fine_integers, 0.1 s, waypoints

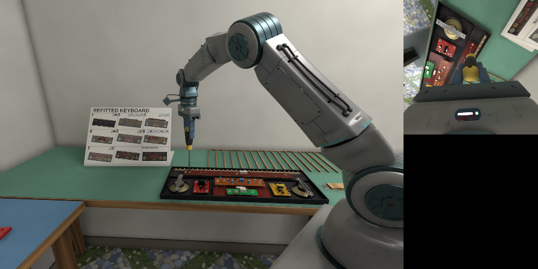R 658 -10 198, 0 -2 -100, 98 -20 0, 31. Base. Camera 45 465 445, 71 -63 -30, -66 -75 1
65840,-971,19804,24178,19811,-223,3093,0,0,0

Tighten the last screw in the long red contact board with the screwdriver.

65847,-963,19393,24315,19685,-150,2243,-3,-3,7
